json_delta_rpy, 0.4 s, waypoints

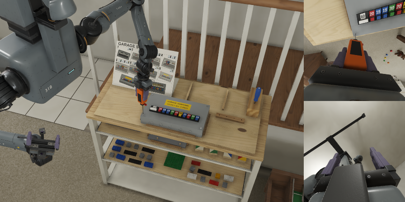R 240 -246 580, 38 0 92, 73 62 -30, 94. L 197 405 244, -2 -16 -99, 99 -10 -1, 46. Base. Camera 1085 -641 1625, -43 55 -72, 81 59 -3

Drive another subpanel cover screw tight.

{"right": {"position": {"x": -0.2, "y": -0.4, "z": 0.3}}, "left": {"position": {"x": -1.0, "y": 0.1, "z": -4.8}, "rotation": {"roll": 0.3, "pitch": -0.1, "yaw": 0.0}, "grip": 0.39}, "base": {"forward": 0.2, "left": 0.2, "turn_left": 0.0}}
